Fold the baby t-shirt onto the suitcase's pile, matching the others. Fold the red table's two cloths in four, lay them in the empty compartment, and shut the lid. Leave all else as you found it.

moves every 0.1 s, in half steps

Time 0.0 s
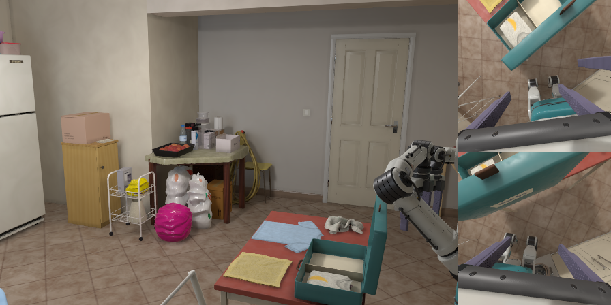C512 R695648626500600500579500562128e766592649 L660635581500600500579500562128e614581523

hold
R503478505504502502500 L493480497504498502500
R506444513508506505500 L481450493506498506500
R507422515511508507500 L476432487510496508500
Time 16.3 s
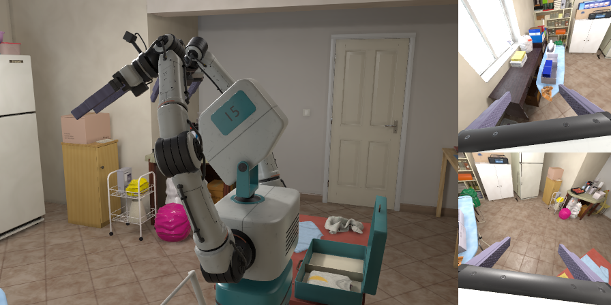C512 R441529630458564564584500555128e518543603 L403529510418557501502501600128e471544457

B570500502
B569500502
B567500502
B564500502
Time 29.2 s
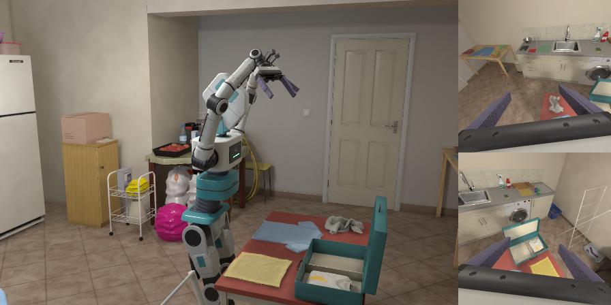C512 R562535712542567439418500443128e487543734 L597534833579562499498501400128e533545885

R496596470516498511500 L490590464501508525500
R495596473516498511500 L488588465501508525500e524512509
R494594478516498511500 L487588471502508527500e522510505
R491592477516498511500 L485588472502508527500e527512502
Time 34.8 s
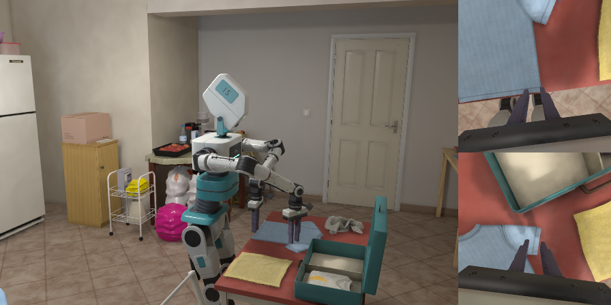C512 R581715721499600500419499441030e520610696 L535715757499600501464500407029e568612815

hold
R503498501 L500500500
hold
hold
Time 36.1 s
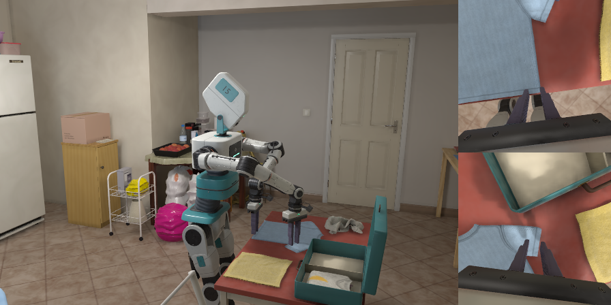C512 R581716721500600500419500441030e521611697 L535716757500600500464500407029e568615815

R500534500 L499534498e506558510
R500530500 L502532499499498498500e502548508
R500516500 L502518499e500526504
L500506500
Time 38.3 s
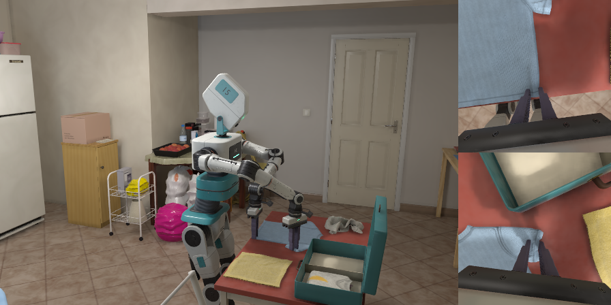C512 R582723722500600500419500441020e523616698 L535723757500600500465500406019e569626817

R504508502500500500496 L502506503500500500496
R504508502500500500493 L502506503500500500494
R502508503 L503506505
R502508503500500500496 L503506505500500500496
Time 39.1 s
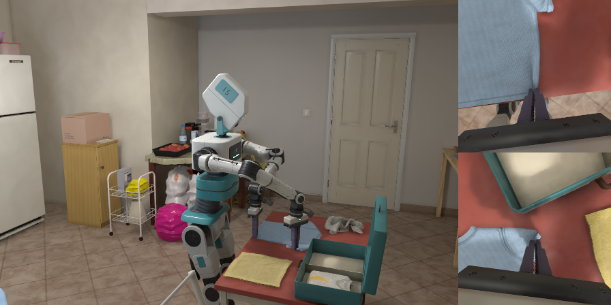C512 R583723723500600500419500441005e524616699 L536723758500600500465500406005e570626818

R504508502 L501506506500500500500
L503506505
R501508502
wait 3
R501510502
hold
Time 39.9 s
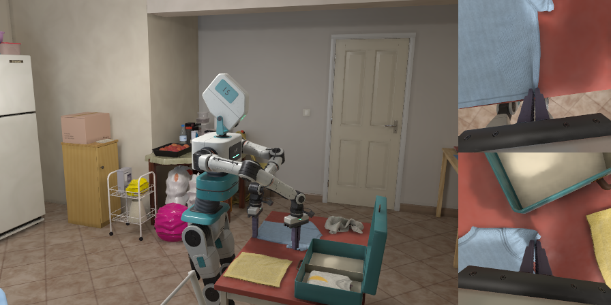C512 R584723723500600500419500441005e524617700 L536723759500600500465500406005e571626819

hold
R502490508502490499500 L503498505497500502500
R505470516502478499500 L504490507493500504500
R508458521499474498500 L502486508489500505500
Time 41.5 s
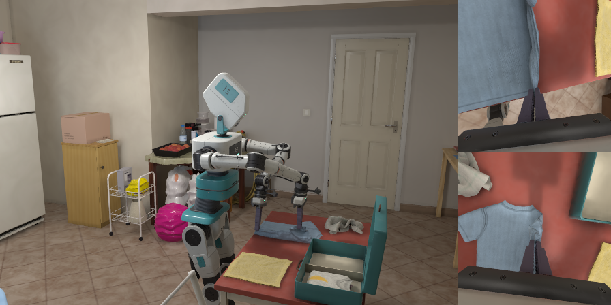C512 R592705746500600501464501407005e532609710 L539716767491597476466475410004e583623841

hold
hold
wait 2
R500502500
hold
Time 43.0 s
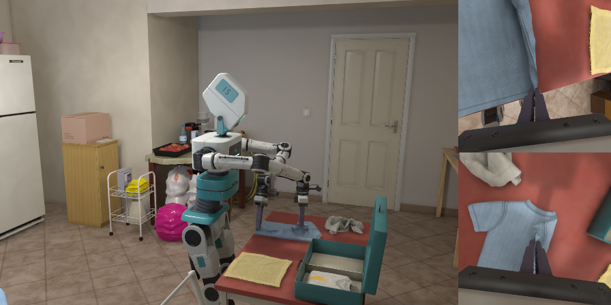C512 R597707758500600499489499401005e538613722 L540717771487593466467463413004e585624854

R511528533500476500500 L505506511489500505500
R512532528501476497500 L503506510490500503500
R511534526501476497500 L502506508490500503500
R508534521500474500500 L502508508489500505500
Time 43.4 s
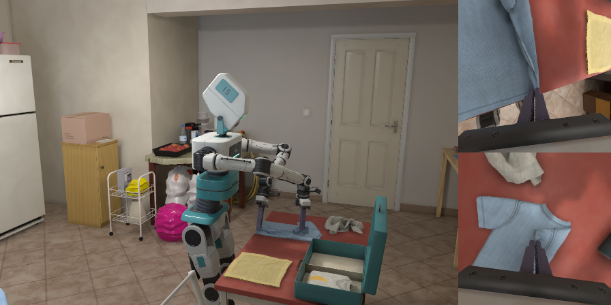C512 R600714765500600499510499400005e541619728 L542718773484589457468454417004e586627862

R506534517500476500500 L501508506489500505500
R503522510500486500500
hold
hold
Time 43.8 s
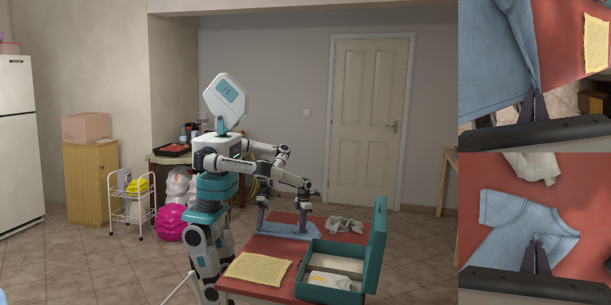C512 R601719768500600499521499402005e542623732 L542719774482586453469450419004e586630866

hold
R500500500500500500506 L501498502500500500507
R500500500500500500517 L502498503500500500518
L502496503
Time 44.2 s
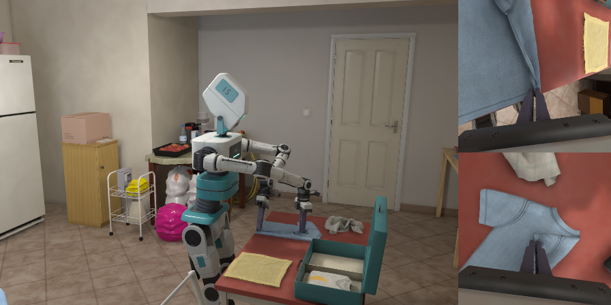C512 R601719768500600499521499402005e542623732 L542719774483586453469450419006e586629867

R499498503502500499523 L502496503500500500512
R498498508 L504494507
R498498513500502500529 L504492514500500500506
R498498515 L505492516
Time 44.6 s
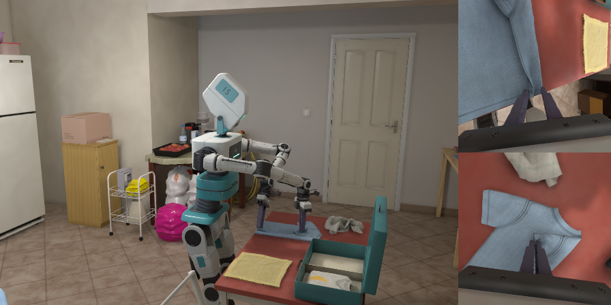C512 R601719769500600500521500402005e542623732 L543717776483586453469450419034e586628869

R496496516500500500500 L506492517
R495492519 L508492521503500501500
R495488522 L508490525504502500500
R493484523 L511490526506500499500e502474515
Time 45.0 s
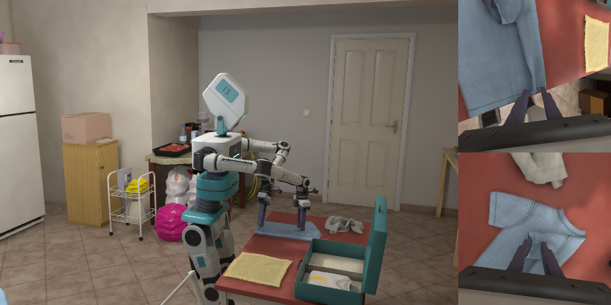C512 R600717774501600500521500402034e542622733 L544715781482587454469451419034e586625873

R493480519 L512486528505500497500e500472512
R486464497500508500500 L515472536510498497500
R475448475500518500497 L519456542517496494497
R473438463500520500500e483444449 L520448544520494495500
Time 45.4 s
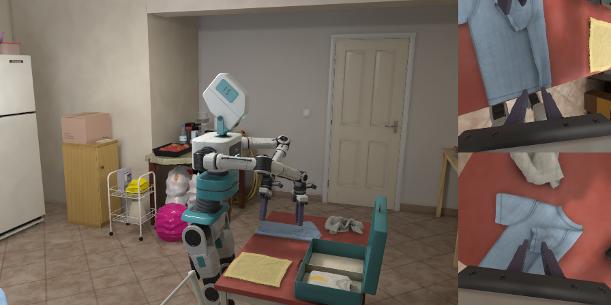C512 R597711774501600500516500401034e541615729 L547711787485590459469457415034e586616877

R473440463501520502500e482448455 L521448546520494495500
R474440465501520502500e478452457 L522448548520496495500
R473440463501520502497 L521448546522494494500
R473440463499520503500 L521446546521494492500
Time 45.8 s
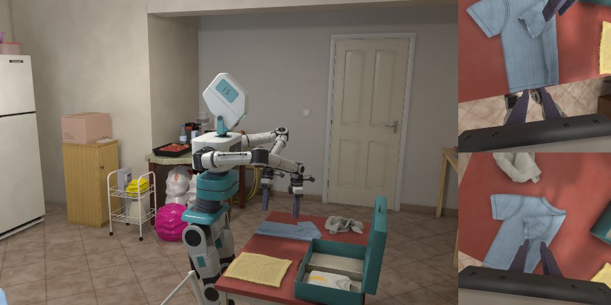C512 R590696765501600500499500400030e536604718 L553697799492596475471474408031e584603880

R475444466499520503500 L521450541517496494500
R483466480 L511470526512498497500
R494490494500504500500
hold
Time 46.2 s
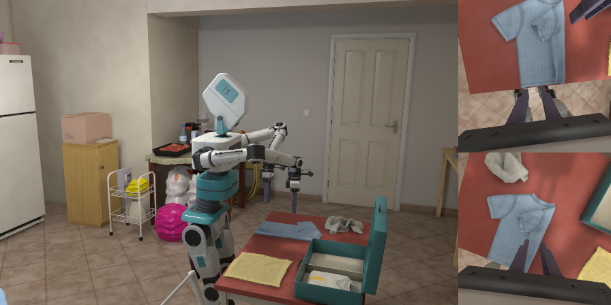C512 R587688761501600500489500401030e532599713 L555690805495599483473483405031e583597882

hold
hold
hold
L500502500
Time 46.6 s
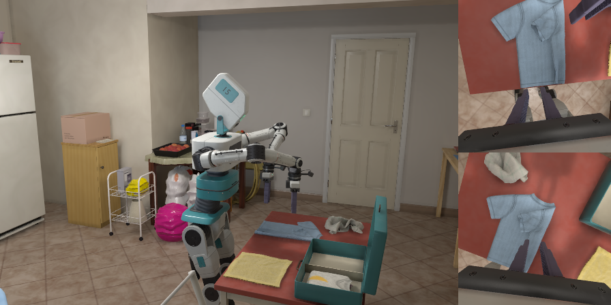C512 R587688761501600500489500401030e532599713 L555690804495599484473483405031e583597882

hold
hold
L502500499
hold
hold
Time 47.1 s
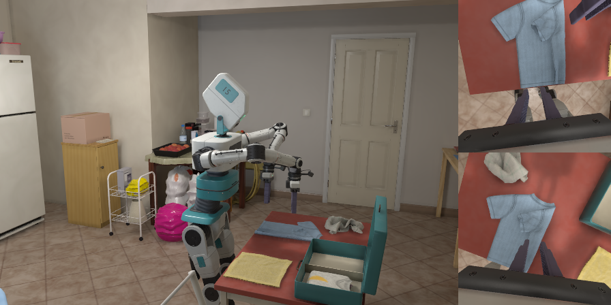C512 R587688761501600500489500401030e532599713 L555691804495599484473483405031e583597882

R471506506500504500500 L531504521504492500500e494494518
R443510514500508500500 L562506540509484499500
R434512519500512500500 L570506546511482498500
R436512518499512503500 L570506546512484497500
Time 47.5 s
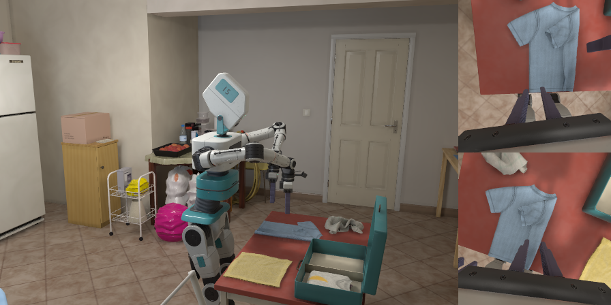C512 R577690763501600500484500401030e529597710 L566692811497599488482488402031e581597888

R434512519501510502500e489484493 L570506546512484497500
R434512519501510502500 L572506545511482498500
R434512519501512502500 L570506546511482498500e493498519
R438514521501512502500 L569510540512482497500
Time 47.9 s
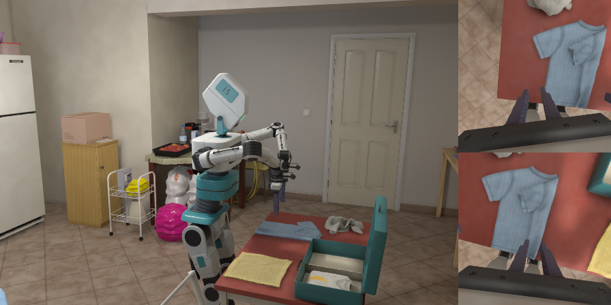C512 R564692767500600500477500403030e527594708 L580693820499600495493495400031e579598893

R456520543498510501500 L568518508508482498500
R473526568498508501500 L567526476502482499500
R481530580501506502500 L568530461500480500500
R483530580501506502500 L566530458501480497500
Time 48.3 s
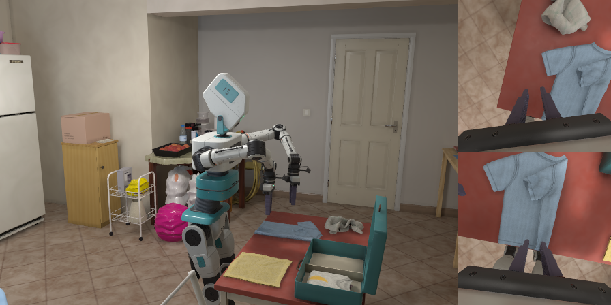C512 R555698780500600500469499405030e533596718 L597698819499600500509500400031e582601886

R482530579500508500500 L563528457501482497500e517518443
R484532578502508499500 L559530459499482498500e513518445
R495540573 L544542464
R508550568 L527552467499496498500
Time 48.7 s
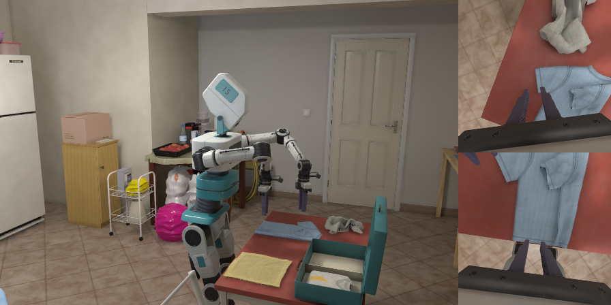C512 R552706797500600500465500407030e541601733 L609706810500600500521500402031e586607874

R515556566 L518556468
R516552561 L516552472
R508532537 L508532483
hold
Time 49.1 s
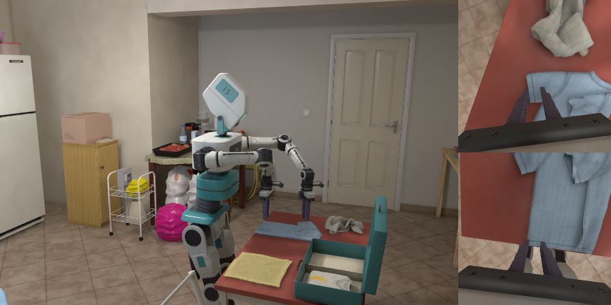C512 R555716809499600500465499406030e544611745 L612716804500600500522500402031e587614866

R500500500
hold
hold
hold
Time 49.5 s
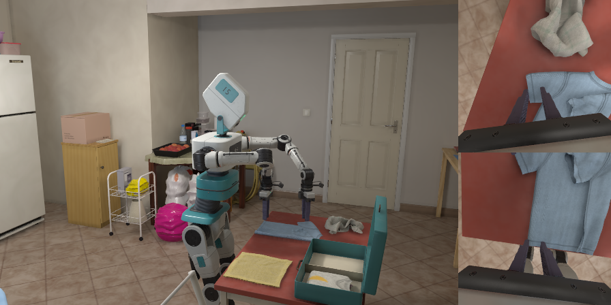C512 R555716809500600500465500406030e544611745 L612716804500600500522500402031e587614866

hold
L501498502
hold
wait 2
R500510500 L500512500
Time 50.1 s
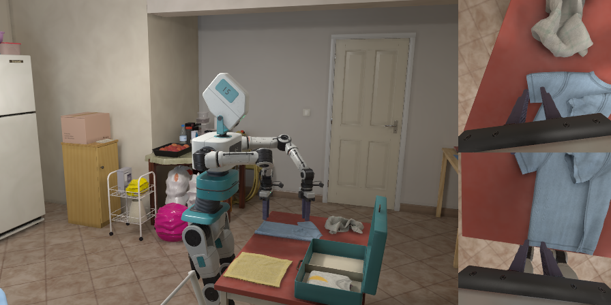C512 R555716809500600500465500406030e544611745 L612716805500600500522500402031e587614867

R500522500 L500524500
R499528503e502532499 L499528498
R501524502499500498500e503532501 L499524498500502500500
R500514500e499518498 L500516500
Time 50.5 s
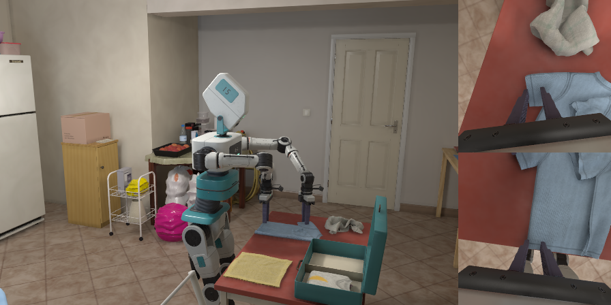C512 R555722809500600500465500406030e544616745 L612722804500600500521500402031e587617865

hold
hold
hold
R500502500
R500504500 L500502500
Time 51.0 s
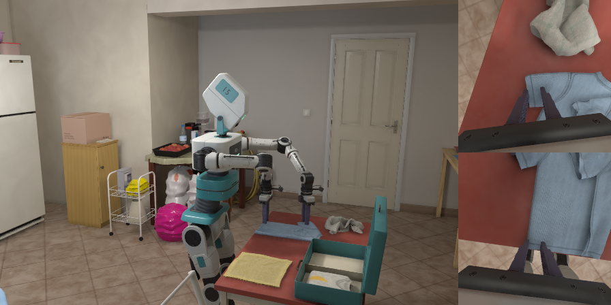C512 R555722810500600500465500406030e544617745 L612722804500600500521500402031e587618865

R500506500 L500506500
R500506500 L500508500
R500506500 L500508500
R500506500 L500508500500500500497
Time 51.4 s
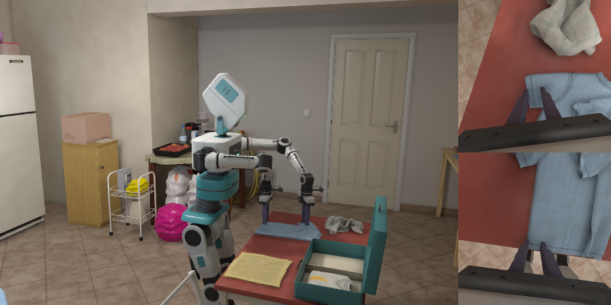C512 R555723810500600500465500406030e544618746 L612723804500600500521500402031e587619865

R500508500 L500510500
R500510500
R500508500501502502496 L500510500501500502495
L499508498
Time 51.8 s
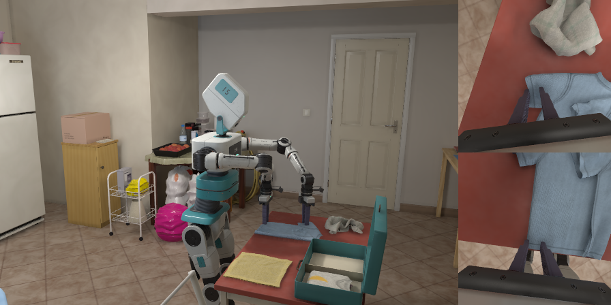C512 R555723810500600500464500407030e544618746 L612723804500600500521500402026e587619864

R499508498500500500492 L501508497500500500496
R500506496 L500508496
R499506494500500500495 L501508497500500500495
L501508495
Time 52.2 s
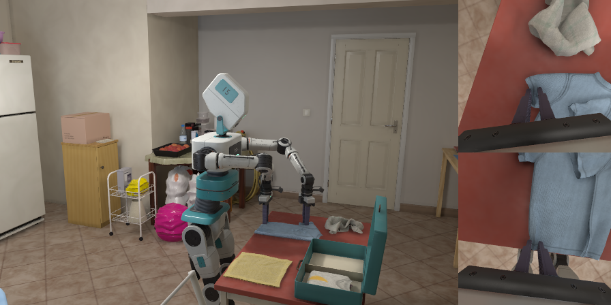C512 R555723809500600499464499407017e544618745 L612723803500600500521500402017e587619864

R499506494500500500496 L500506496500500500496
R498506492 L501508497
R499506494500500500497 L501508497498500501496
R499506494 L501506495
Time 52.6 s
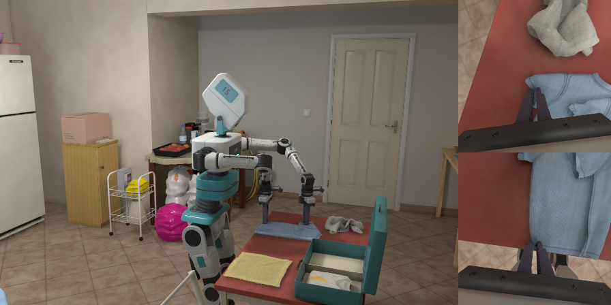C512 R554723808500600500464500407010e544618744 L613723803500600500521500402009e587619863

R499506494500500500497 L501508495500500500497
R498506492 L500508496
R498506492 L500508496
R498506492 L500508496
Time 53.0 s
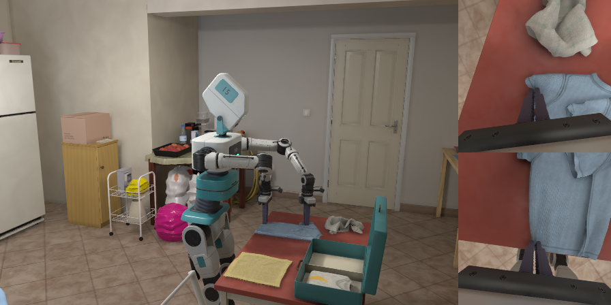C512 R554723808501600500464500407006e544617743 L613723802501600500521500402005e587620862

R498508492 L500508496
L500508496
hold
hold
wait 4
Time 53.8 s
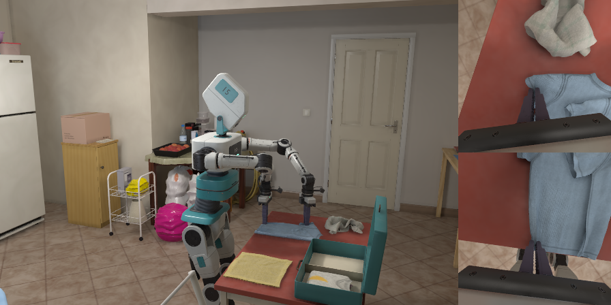C512 R554723807501600500464500407006e544617743 L613723801501600500521500402005e587620862

R499500494503500501500 L498490492499512503500
R498494489509500499500 L494472487499522503500
R498488489510500497495 L494464483500524500500
R496486493511500495500 L492464479500524500500
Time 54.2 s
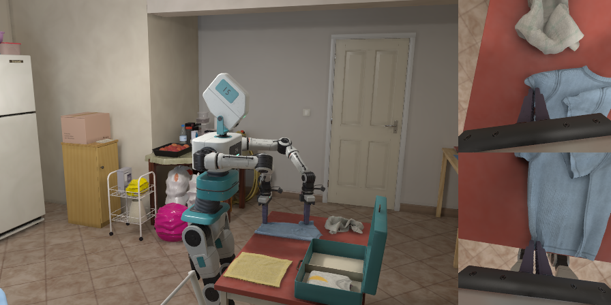C512 R554722805502600505464505407006e543616738 L612718799500600500508500400005e587618861

R496488493511500495500 L490466476500526500500
R497490490510500497500 L491468473500526500500
R497490490510500497500 L488472470500526500500
R495492489510500497500 L487476468500524500500e498486473
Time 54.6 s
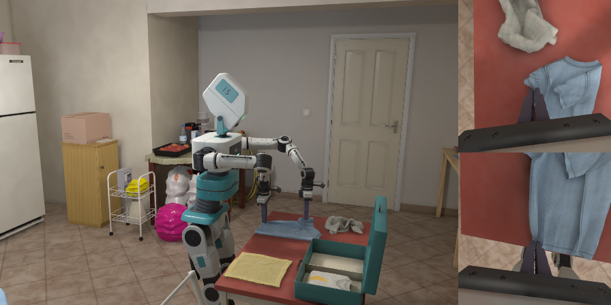C512 R553719804505599513465514407004e542614731 L610711793500600500488500401005e586615858

R496492486512500497500 L488480465500524500500
R496494486512500497500 L487484463500524500500
R494496487510500497500 L484488463500524500500
R493496488510500497500 L486492462500524500500
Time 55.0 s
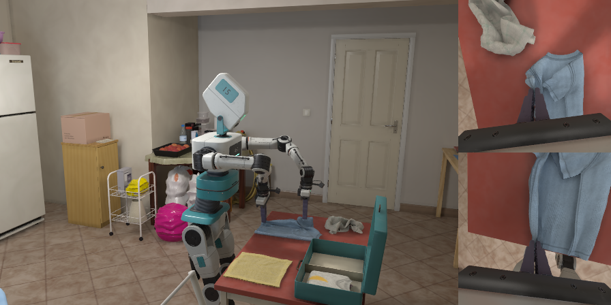C512 R552718801508597521465522409004e539614722 L607707785500600500470500405005e586613852

R493496485511500495500 L485496460498526501500
R495498484511500495500 L485500460500526500500
R496500486511500495500 L486504462500524500500
R494502487510500497500 L485508464500524500500
